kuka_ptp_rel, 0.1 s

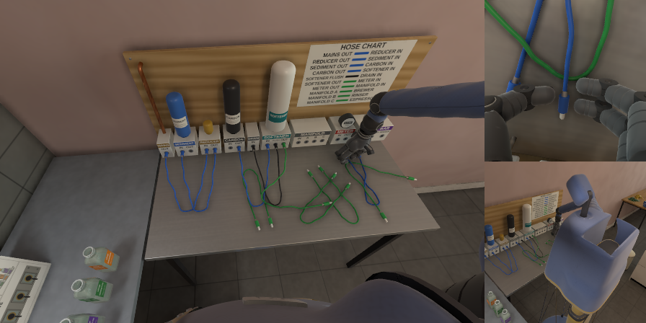R joints 85 58 -125 74 -48 7 11, 753 -661 10, 5 1 -100, -15 99 0, 25, tips 0 -25 158, 15 23 160, -15 23 160. Torso joints 925. Base. Head -9 51. Camera 133 -22 884, 62 -9 -78, -16 -99 -1

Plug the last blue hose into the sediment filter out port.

PTP_REL {A1 -0.17, A2 -0.04, A3 0.02, A4 -0.11, A5 0.13, A6 0.01, A7 -0.03}
GRIP(14.2)
